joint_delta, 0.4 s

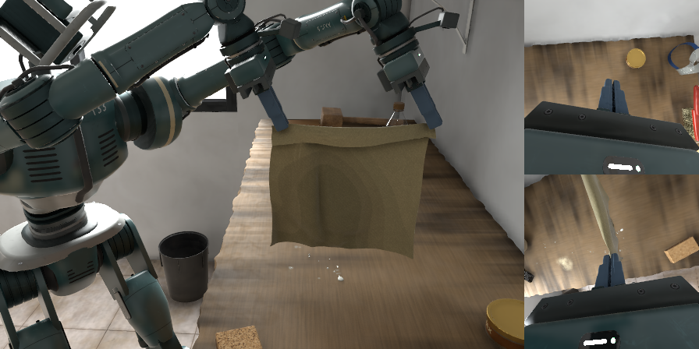R joints 111 -21 -64 47 -97 93 33, 463 221 1200, 28 33 -90, 63 -77 -9, 2. L joints -55 142 69 54 -87 81 35, 645 398 1200, 48 20 -85, 38 -92 0, 2. Torso joints 371. Camera 960 -298 1417, -66 63 -40, 70 72 -2

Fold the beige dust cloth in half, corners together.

R490545497550508524508498 L503514497529504483522498
